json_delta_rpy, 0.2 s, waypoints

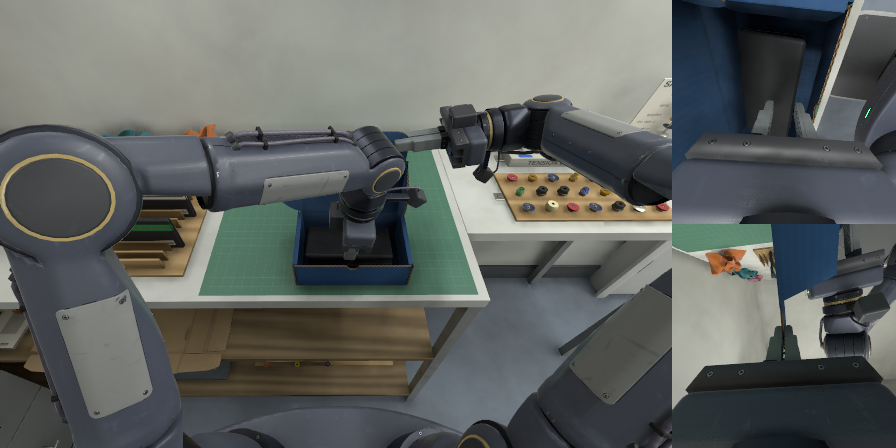R 509 -112 1058, 0 99 -17, -100 0 0, 2. L 418 -27 894, 13 9 -99, -99 -1 -13, 30. Base. Head 0 49. Camera 51 -1 1378, 66 0 -76, 0 -100 0

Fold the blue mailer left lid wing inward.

{"right": {"position": {"x": -0.5, "y": -0.7, "z": -0.8}, "rotation": {"roll": -0.5, "pitch": -0.1, "yaw": 0.0}, "grip": 0.00}, "left": {"position": {"x": 2.3, "y": 24.0, "z": 37.5}, "rotation": {"roll": -4.4, "pitch": 1.5, "yaw": -0.6}, "grip": 0.16}, "base": {"forward": 0.2, "left": 0.1, "turn_left": 0.0}}
